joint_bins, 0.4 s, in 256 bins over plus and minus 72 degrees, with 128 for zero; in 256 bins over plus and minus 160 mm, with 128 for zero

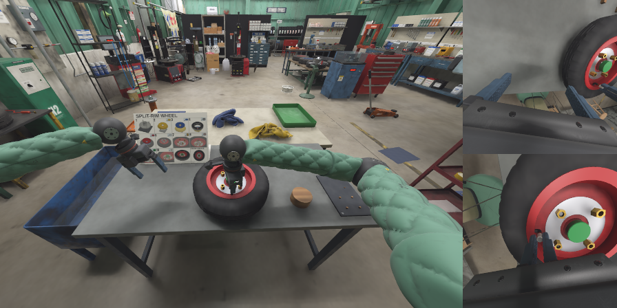R joints 66 34 -75 128 -105 103 168, 548 -23 915, 0 0 -100, 98 20 0, 12. L joints 74 72 -76 126 -83 76 48, 603 303 968, 0 -34 -94, -6 -94 34, 110. Torso joints 656. Base. Camera 148 0 1426, 77 -4 -63, -5 -100 0

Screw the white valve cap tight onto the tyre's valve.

128 128 128 128 128 128 128 20 128 128 128 128 128 128 128 255 128 128 128 128
